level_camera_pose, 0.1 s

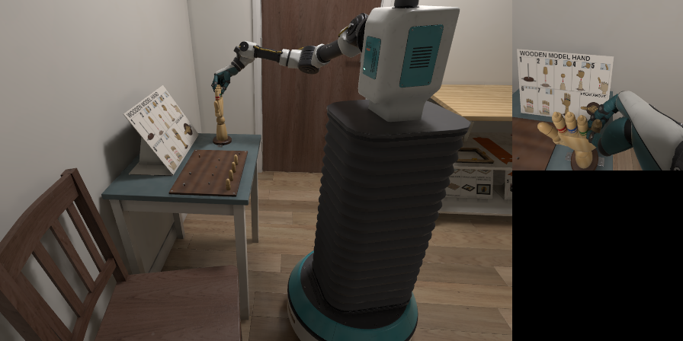R -180 401 1461, -16 83 -54, -96 -1 27, 6, tips 19 33 124, 26 51 125, 6 58 124, -10 43 56, -22 42 51. Base. Camera 1366, -1 50 87, 100 2 0
R455600615484583446404499527006t500500500i500500500m500500500r500500500l500500500 B500500500

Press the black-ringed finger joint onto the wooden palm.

R455600615484583446404499527000t499528487i494486493m499487494
